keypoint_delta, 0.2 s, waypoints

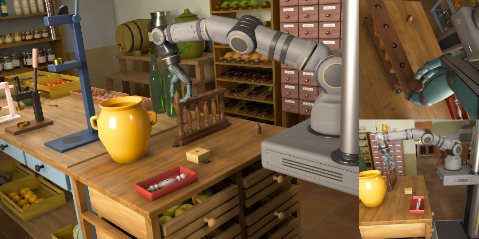R -38 331 1339, -36 92 16, 84 39 -38, 27, tips 13 20 105, 18 60 105, 3 58 105. Base. Camera 506, -3 30 95, 100 10 0

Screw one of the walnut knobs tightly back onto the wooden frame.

R504499515485497458501501484t500498500i500502500m500503500 B500500500
